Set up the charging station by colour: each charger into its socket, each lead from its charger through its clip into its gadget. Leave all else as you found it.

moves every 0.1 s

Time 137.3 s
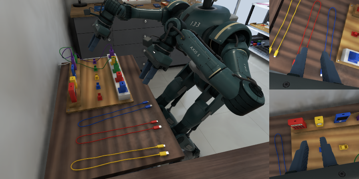C538 R448594445446582482467499594024e485572526 L510599387453586482465501594028e581585347

B504518515
B505524520
B506529524
B507533527
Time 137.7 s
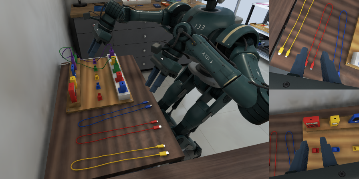C538 R451594430447582479462499593024e484572510 L515599375454586480461501592028e590585337

B507535529
B507537531
B507537531
B507536530
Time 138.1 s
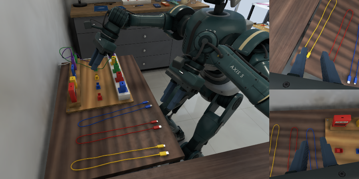C538 R460594399449582474453499588024e485572485 L529599351456586475452500588028e605585322

B507534529
B507531527
B506527523
B505523519
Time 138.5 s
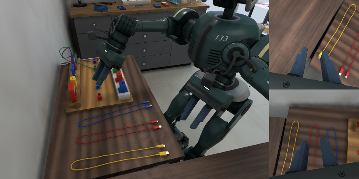C538 R469594375451582470446499584024e487572463 L542599333458586472445500584028e619585310

B503518515
B502511510
hold
hold
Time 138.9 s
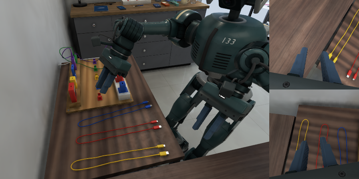C538 R473594366452582469444499583024e488572454 L547599326459586471443500582028e626585305

hold
hold
hold
R513504511503503494500 L494512506502504494500
